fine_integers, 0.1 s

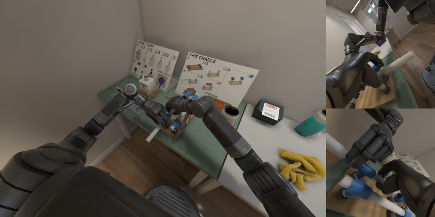R 476 178 102, 26 19 -94, 17 95 24, 14, tips 15 33 123, 23 62 125, 5 63 124, -10 42 57, -22 41 52. L 375 198 104, -3 -50 -87, 17 85 -50, 32, tips 15 -23 124, 24 -71 125, 6 -71 126, -10 -41 65, -22 -40 58. Base. Head 26 46. Camera 87 38 593, 59 30 -75, 43 -90 -2
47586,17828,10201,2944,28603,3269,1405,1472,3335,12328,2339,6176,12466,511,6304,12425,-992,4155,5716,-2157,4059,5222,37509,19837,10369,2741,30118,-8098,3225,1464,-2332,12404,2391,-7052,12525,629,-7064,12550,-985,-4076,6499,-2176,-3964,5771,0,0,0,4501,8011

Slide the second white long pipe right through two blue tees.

48046,17732,10156,3193,29017,3270,21,1873,6285,10977,2069,4669,11864,509,4802,11773,-994,4210,5593,-2145,4131,5136,37515,19887,10889,2737,30109,-8091,3221,1456,-2299,12406,2396,-7059,12523,623,-7009,12546,-984,-3976,6569,-2177,-3965,5947,2,-2,0,4487,8009
